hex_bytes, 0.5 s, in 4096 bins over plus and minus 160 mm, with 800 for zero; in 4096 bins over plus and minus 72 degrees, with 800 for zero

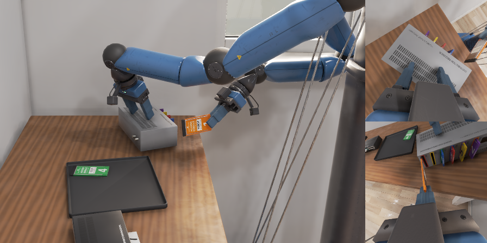R 104 601 1450, -66 62 -42, -43 16 89, 4. L -115 573 1455, 29 89 35, 77 0 -64, 60. Camera 660, 1 38 92, 100 -3 0

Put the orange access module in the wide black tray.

A9B4A4AA89597CC9DEFFF8028018018008008005C9
